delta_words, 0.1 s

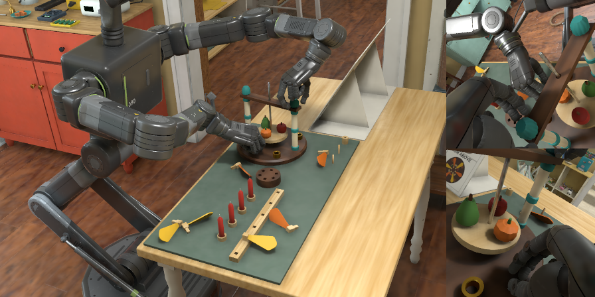R 17 909 1492, 22 94 27, 97 -19 -14, 4, tips 15 38 125, 24 57 125, 6 57 125, -10 40 66, -21 39 60. L 150 760 1498, 0 100 0, 94 0 33, 37, tips 16 -21 124, 24 -73 126, 7 -73 126, -10 -41 64, -21 -39 58. Base. Camera 955, -4 52 86, 100 8 0

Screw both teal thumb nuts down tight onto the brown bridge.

R down 8 near 2 tipaway 0 open 8t494493501i500500500m500500500r499500499l500500500 L up 7 close 1t500500500i500500500m500500500r500500501l500500502 B500500500
